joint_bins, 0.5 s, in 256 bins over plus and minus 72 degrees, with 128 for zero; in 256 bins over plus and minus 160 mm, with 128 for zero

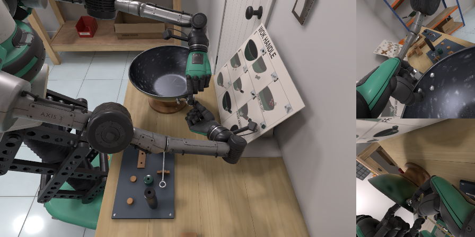R joints 59 17 -25 17 102 -109 62, 527 -150 130, -25 87 43, -7 42 -90, 0, tips 14 47 120, 18 52 123, 7 45 63, -10 43 56, -22 42 51. L joints 81 -6 -81 31 127 -74 -85, 520 -148 154, -10 -26 -96, 33 90 -28, 32, tips 16 -14 124, 15 -78 125, 6 -45 63, -10 -43 56, -22 -42 51. Torso joints 304. Base. Camera 341 -604 646, 17 60 -78, 96 -29 -1

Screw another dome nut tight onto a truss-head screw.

128 128 128 128 128 128 128 1 125 115 136 125 144 136 128 128 136 128 126 136 128 126 135 128 128 128 128 128 128 128 45 128 128 128 128 128 128 128 128 128 128 128 128 128 128 128 128 128 128 128
